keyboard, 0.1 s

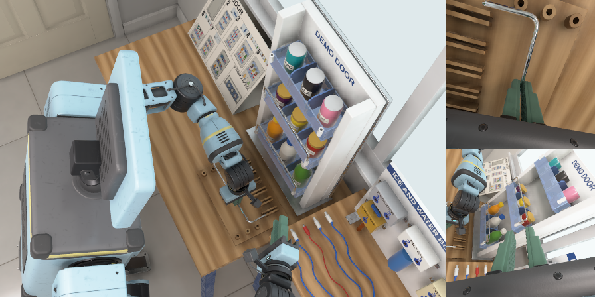R 184 1218 383, 14 28 95, 43 -88 20, 17. L 105 1657 599, 2 100 -4, -87 0 -49, 5. Base. Camera 1712, 3 90 43, 100 -4 0

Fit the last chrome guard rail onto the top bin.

L> r16 s1 k3 q3 l1 x5
